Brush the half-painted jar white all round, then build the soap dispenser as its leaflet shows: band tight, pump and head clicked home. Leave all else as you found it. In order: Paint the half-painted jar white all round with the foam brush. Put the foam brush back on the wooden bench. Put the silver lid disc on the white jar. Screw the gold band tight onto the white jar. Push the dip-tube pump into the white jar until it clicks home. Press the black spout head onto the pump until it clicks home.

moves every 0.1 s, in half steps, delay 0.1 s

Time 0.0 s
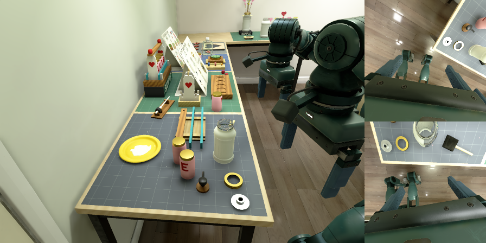C533 R564582398500600500486500599110e613552451 L550572320501600500486500599110e582535255

hold
R500496500 L500496500
R500486500e500486500 L500486500e500486500
R500470500e500470500 L500470500e500470500
R500456500e500458500 L500456500e500458500
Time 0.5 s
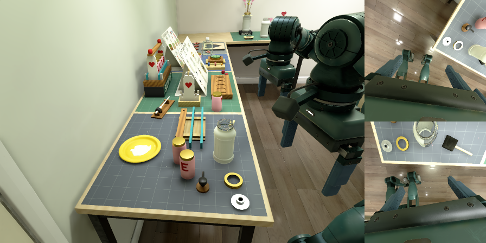C533 R564579398500600500486500599110e613549451 L550569320501600500486500599110e582532255

R500448500e499452498 L500448500e501452502
R500448500e499450498 L500448500e501452502
R500452500e500454500 L500452500e501454502
R500456500e500456500 L500456500e500456500
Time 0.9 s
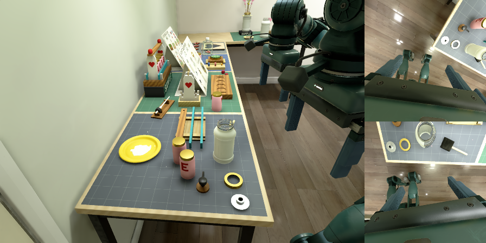C533 R564567398499600500486500599110e613539450 L550557320501600500486500599110e582522255

R500458500e500458500 L500458500e500456500
R500458500e500456500 L500456500e500456500
R500458500e500458500 L500456500e500458500
R500458500e500458500 L500458500e500458500
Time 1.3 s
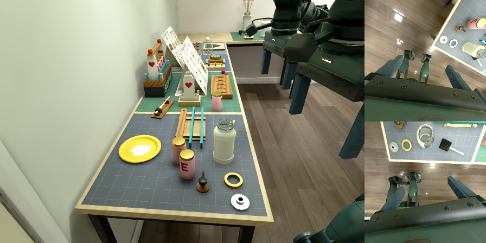C533 R564559398500600500486500599110e613530450 L550549320501600500486500599110e582513255

R500460500e500460500 L500462500e500460500
R500462500e500462500 L500464500e499462498
R500470500e501464502 L500470500e498464497
R500484500e502476503 L500482500e498474497
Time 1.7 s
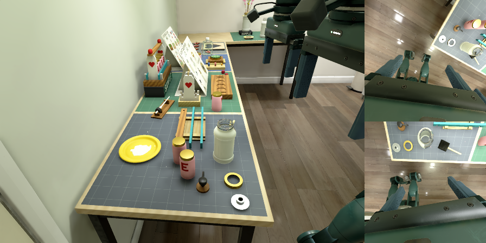C533 R564551398500600500486500599110e613522450 L550541320501600500486500599110e582504255

hold
hold
R500498500
hold
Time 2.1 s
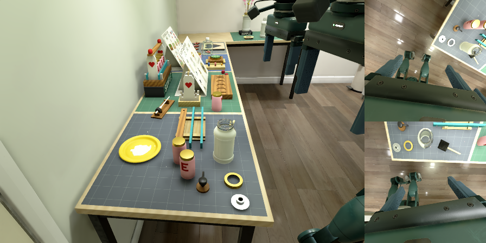C533 R564551398500600500486500599110e613521451 L550541320501600500486500599110e582503255

hold
B500499500
B500495500
B501490500
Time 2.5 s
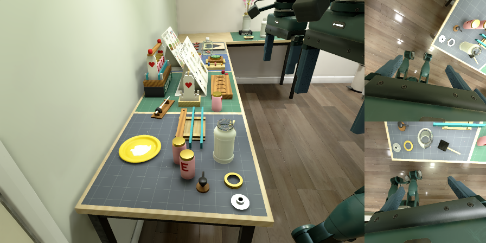C533 R564551398500600500486500599110e613521451 L550541320501600500486500599110e582503255

B502486500
B502481500
B502477501
B503473501
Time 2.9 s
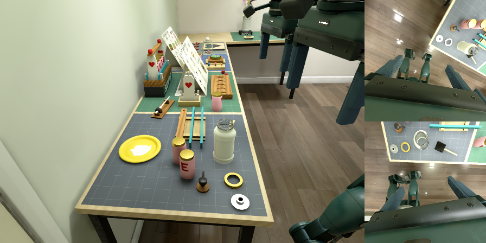C533 R562551407500600500485500599110e611521458 L548541329501600500485500599110e580503262

B503470501
B503466500
B504464500
B504463501
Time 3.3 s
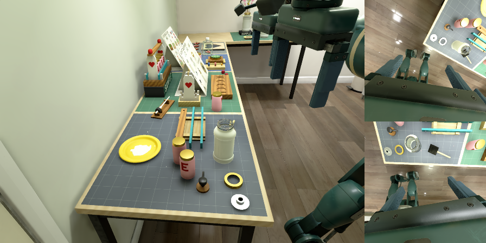C533 R559551419500600500485500599110e607521472 L545541341501600500485500599110e577503276

B504462501
B504462501
B504461500
B504461501
